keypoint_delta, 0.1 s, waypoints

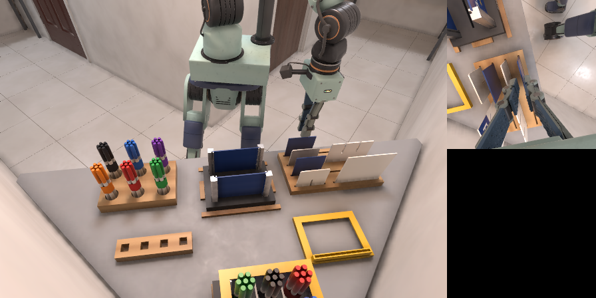R 226 489 538, 0 100 0, -12 0 99, 13. Base. Camera 625, 0 73 68, 100 0 0

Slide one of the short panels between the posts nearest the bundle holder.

R504509502499500501499500501 B500500500
